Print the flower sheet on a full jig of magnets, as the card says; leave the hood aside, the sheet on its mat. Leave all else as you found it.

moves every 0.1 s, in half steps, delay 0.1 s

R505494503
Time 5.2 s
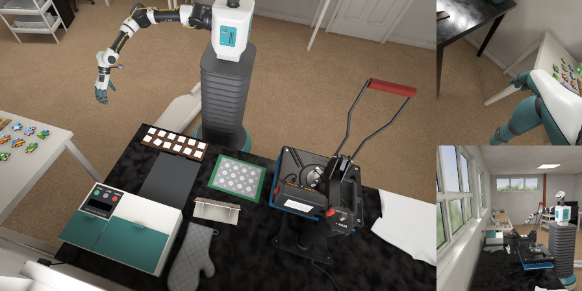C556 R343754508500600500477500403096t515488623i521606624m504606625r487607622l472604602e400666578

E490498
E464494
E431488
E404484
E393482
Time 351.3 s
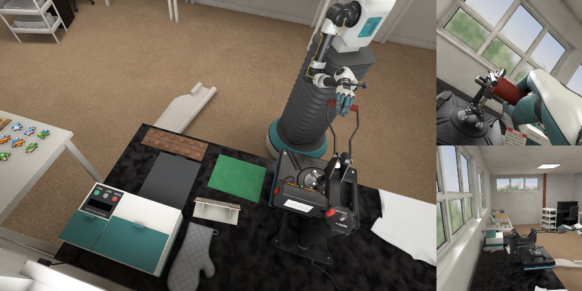C556 R652689424478565427480424438000t517547621i520555627m506546623r489544619l473588610e660724538

hold
hold
hold
hold
hold
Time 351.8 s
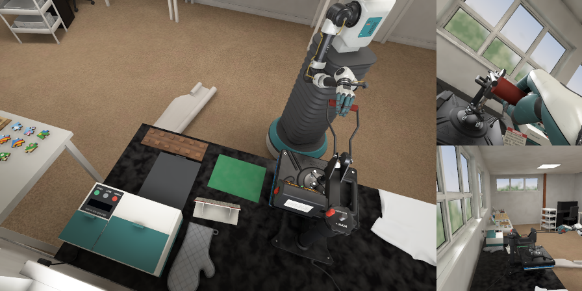C556 R652689424478565427480424438000t517547621i520555627m506546623r489544619l473588610e660724538

hold
hold
hold
hold
hold
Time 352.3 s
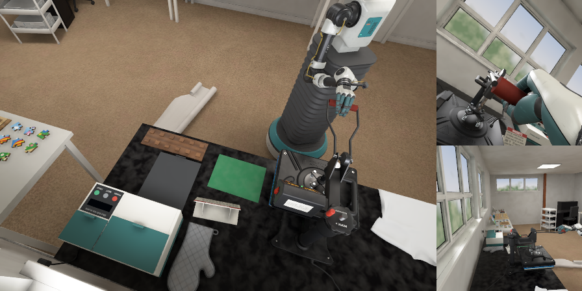C556 R652689424478565427480424438000t517547621i520555627m506546623r489544619l473588610e660724538

hold
hold
hold
hold
hold
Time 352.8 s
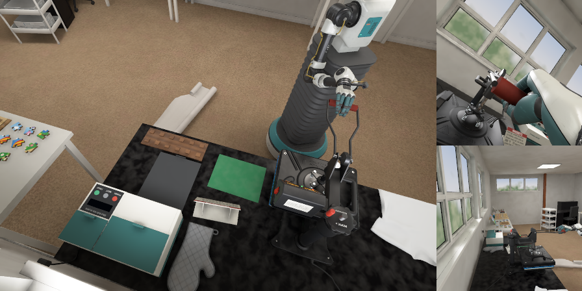C556 R652689424478565427480424438000t517547621i520555627m506546623r489544619l473588610e660724538

hold
hold
hold
hold
hold
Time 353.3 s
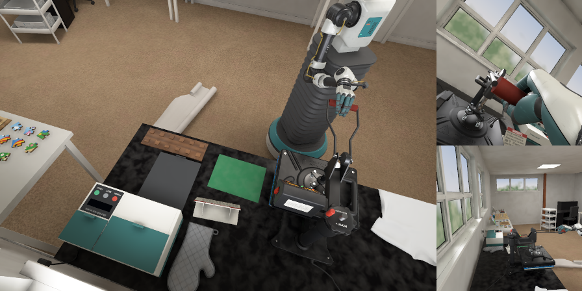C556 R652689424478565427480424438000t517547621i520555627m506546623r489544619l473588610e660724538

hold
hold
hold
hold
hold
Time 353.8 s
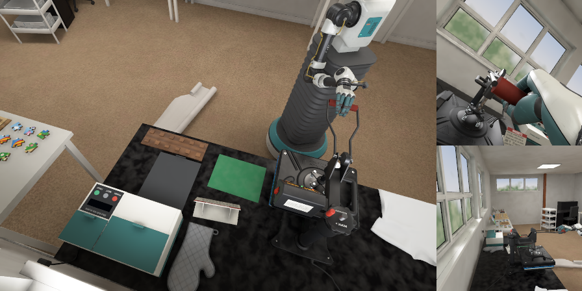C556 R652689424478565427480424438000t517547621i520555627m506546623r489544619l473588610e660724538

hold
hold
hold
hold
hold
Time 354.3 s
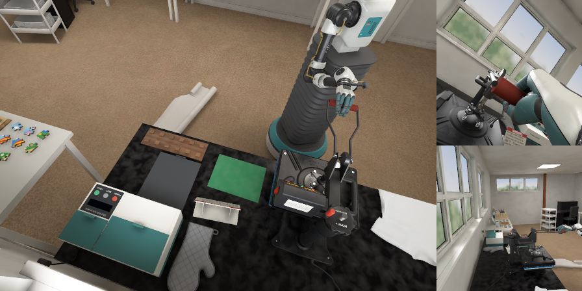C556 R652689424478565427480424438000t517547621i520555627m506546623r489544619l473588610e660724538

hold
hold
hold
hold
hold
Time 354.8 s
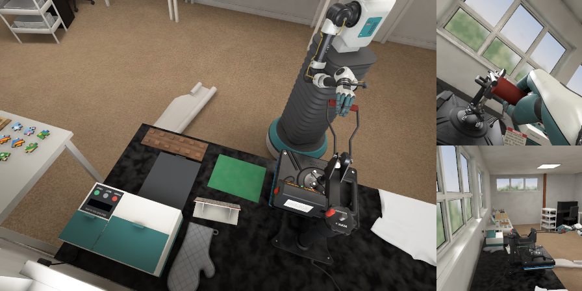C556 R652689424478565427480424438000t517547621i520555627m506546623r489544619l473588610e660724538

hold
hold
hold
hold
hold
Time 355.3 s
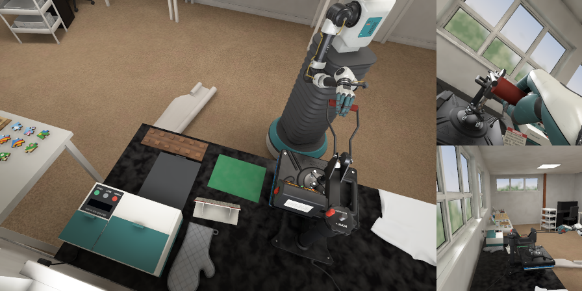C556 R652689424478565427480424438000t517547621i520555627m506546623r489544619l473588610e660724538

hold
hold
hold
hold
hold
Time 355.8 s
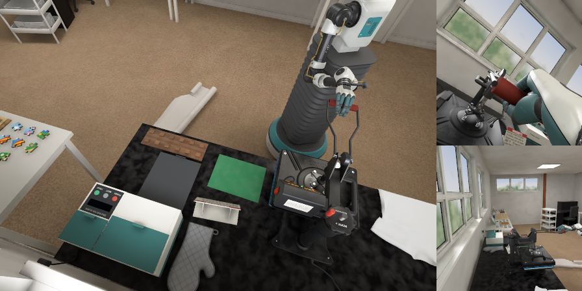C556 R652689424478565427480424438000t517547621i520555627m506546623r489544619l473588610e660724538

hold
hold
hold
hold
hold
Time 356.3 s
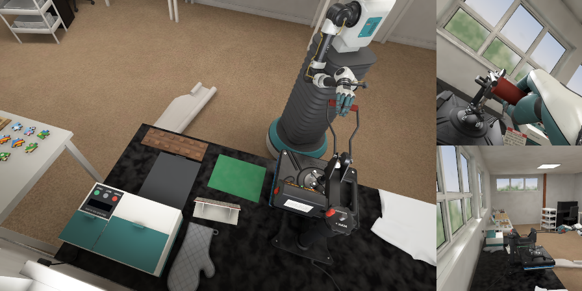C556 R652689424478565427480424438000t517547621i520555627m506546623r489544619l473588610e660724538

hold
hold
hold
hold
hold
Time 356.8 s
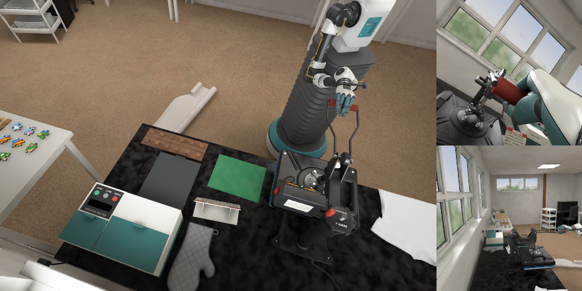C556 R652689424478565427480424438000t517547621i520555627m506546623r489544619l473588610e660724538

hold
hold
hold
hold
hold
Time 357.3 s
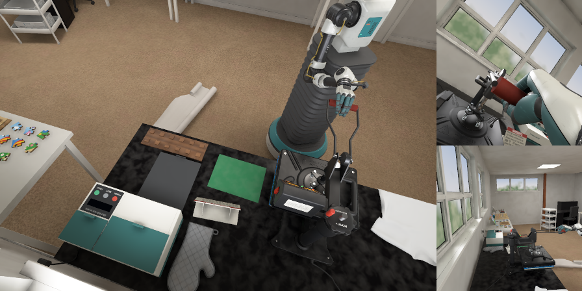C556 R652689424478565427480424438000t517547621i520555627m506546623r489544619l473588610e660724538

hold
hold
hold
hold
hold
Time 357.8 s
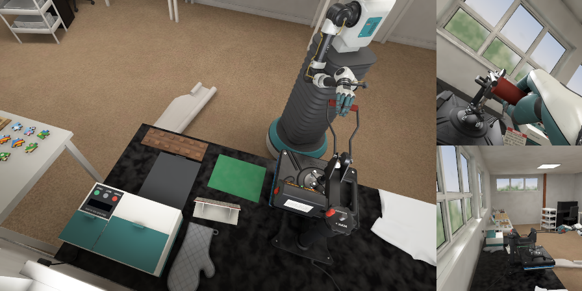C556 R652689424478565427480424438000t517547621i520555627m506546623r489544619l473588610e660724538

hold
hold
hold
hold
hold
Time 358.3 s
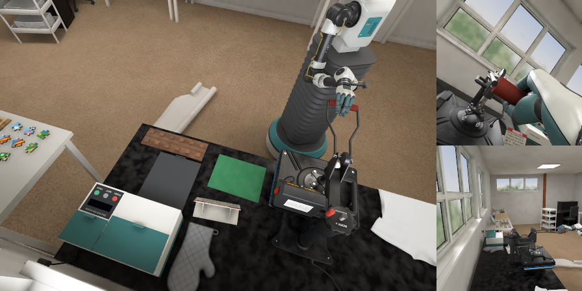C556 R652689424478565427480424438000t517547621i520555627m506546623r489544619l473588610e660724538

hold
hold
hold
hold
hold
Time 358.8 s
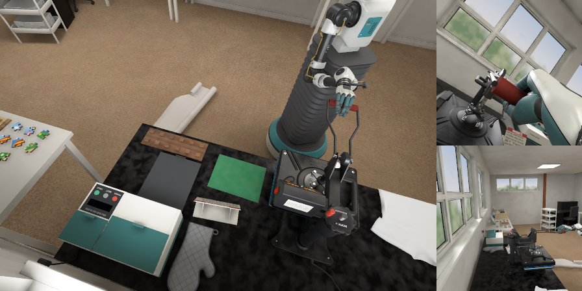C556 R652689424478565427480424438000t517547621i520555627m506546623r489544619l473588610e660724538

hold
hold
hold
hold
hold
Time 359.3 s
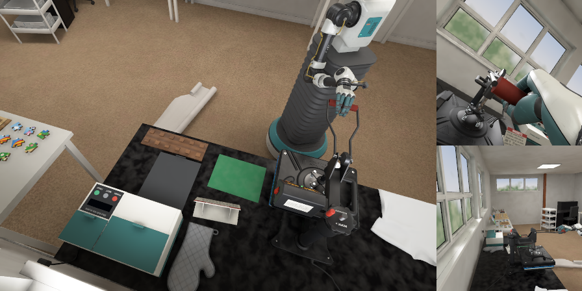C556 R652689424478565427480424438000t517547621i520555627m506546623r489544619l473588610e660724538

hold
hold
hold
hold
hold
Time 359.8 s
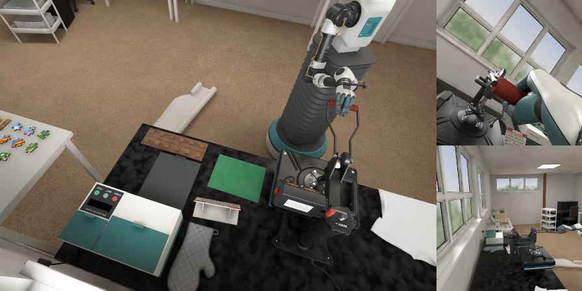C556 R652689424478565427480424438000t517547621i520555627m506546623r489544619l473588610e660724538

hold
hold
hold
hold
hold
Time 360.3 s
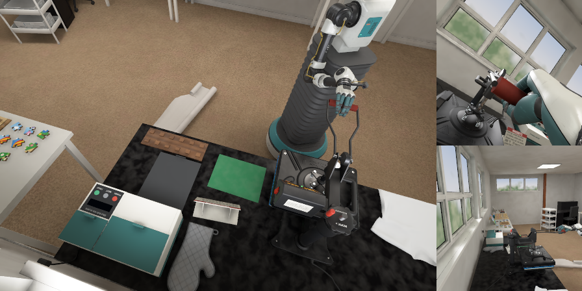C556 R652689424478565427480424438000t517547621i520555627m506546623r489544619l473588610e660724538

hold
hold
hold
hold
hold
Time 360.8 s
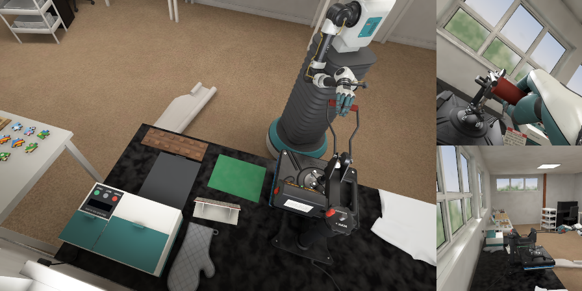C556 R652689424478565427480424438000t517547621i520555627m506546623r489544619l473588610e660724538

hold
hold
hold
hold
hold
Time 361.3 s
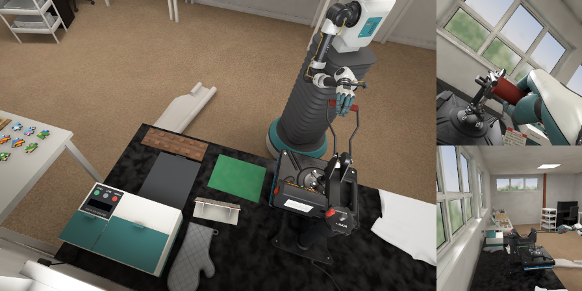C556 R652689424478565427480424438000t517547621i520555627m506546623r489544619l473588610e660724538

hold
hold
hold
hold
hold
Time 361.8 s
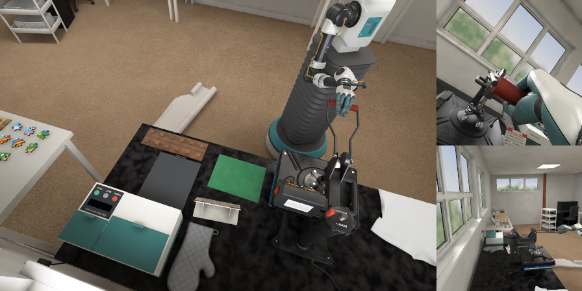C556 R652689424478565427480424438000t517547621i520555627m506546623r489544619l473588610e660724538

hold
hold
hold
hold
hold
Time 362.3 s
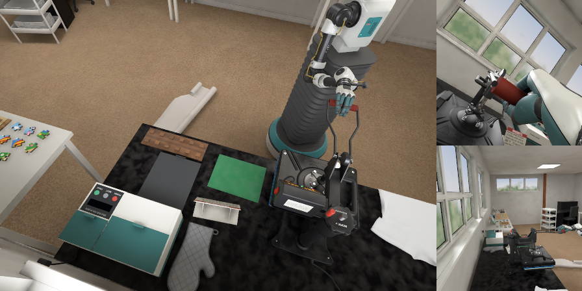C556 R652689424478565427480424438000t517547621i520555627m506546623r489544619l473588610e660724538

hold
hold
hold
hold
hold
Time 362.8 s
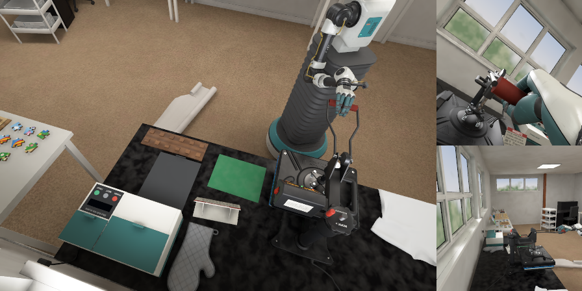C556 R652689424478565427480424438000t517547621i520555627m506546623r489544619l473588610e660724538

hold
hold
hold
hold
hold
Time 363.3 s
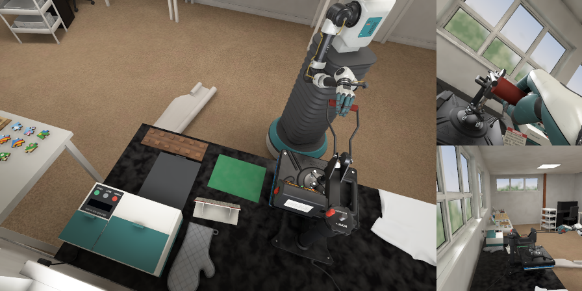C556 R652689424478565427480424438000t517547621i520555627m506546623r489544619l473588610e660724538

hold
hold
hold
hold
hold
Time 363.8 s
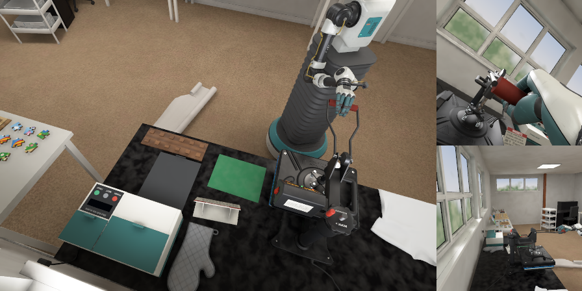C556 R652689424478565427480424438000t517547621i520555627m506546623r489544619l473588610e660724538

hold
hold
hold
hold
hold
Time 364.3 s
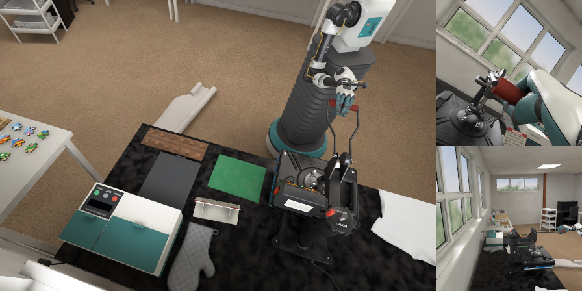C556 R652689424478565427480424438000t517547621i520555627m506546623r489544619l473588610e660724538

hold
hold
hold
hold
hold
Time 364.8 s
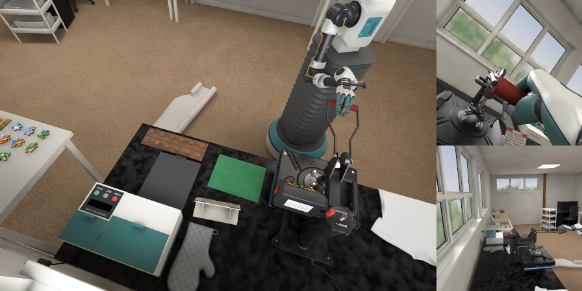C556 R652689424478565427480424438000t517547621i520555627m506546623r489544619l473588610e660724538

hold
hold
hold
hold
hold
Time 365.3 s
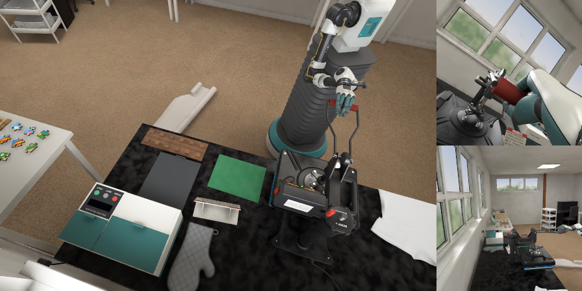C556 R652689424478565427480424438000t517547621i520555627m506546623r489544619l473588610e660724538

hold
hold
hold
hold
hold
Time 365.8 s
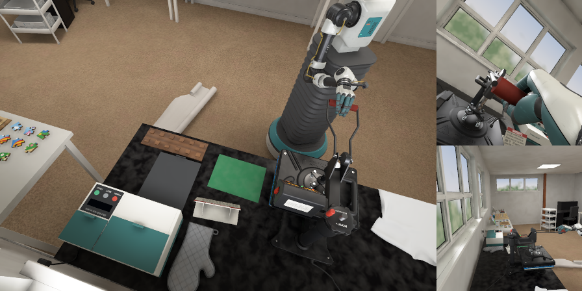C556 R652689424478565427480424438000t517547621i520555627m506546623r489544619l473588610e660724538

hold
hold
hold
hold
hold
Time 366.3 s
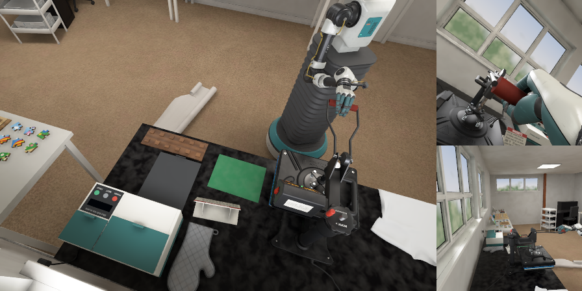C556 R652689424478565427480424438000t517547621i520555627m506546623r489544619l473588610e660724538

hold
hold
hold
hold
hold
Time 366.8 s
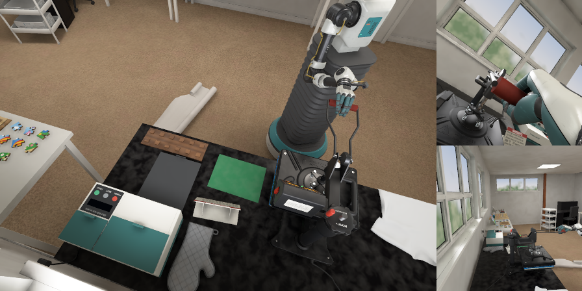C556 R652689424478565427480424438000t517547621i520555627m506546623r489544619l473588610e660724538

hold
hold
hold
hold
hold
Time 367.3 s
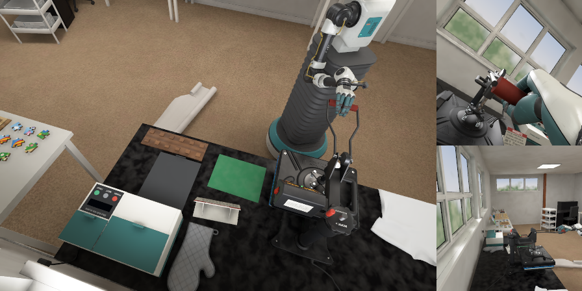C556 R652689424478565427480424438000t517547621i520555627m506546623r489544619l473588610e660724538

hold
hold
hold
hold
hold
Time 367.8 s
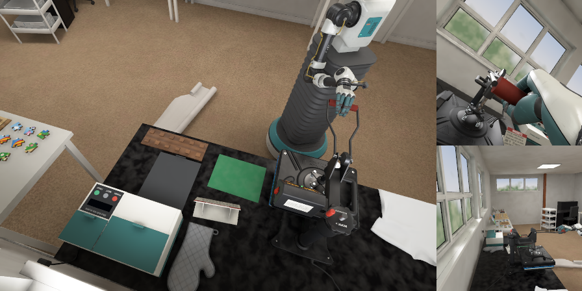C556 R652689424478565427480424438000t517547621i520555627m506546623r489544619l473588610e660724538

hold
hold
hold
hold
hold
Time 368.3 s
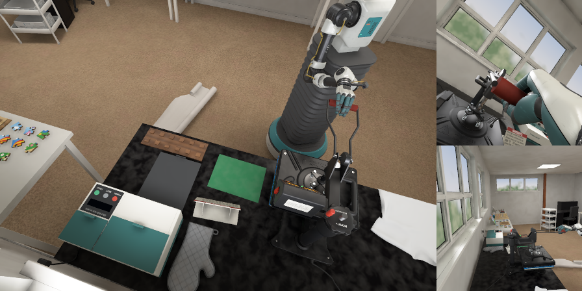C556 R652689424478565427480424438000t517547621i520555627m506546623r489544619l473588610e660724538

hold
hold
hold
hold
hold
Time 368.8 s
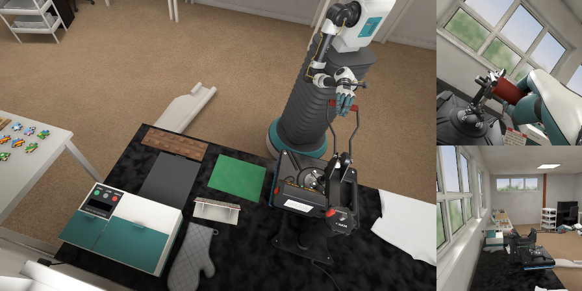C556 R652689424478565427480424438000t517547621i520555627m506546623r489544619l473588610e660724538

hold
hold
hold
hold
hold
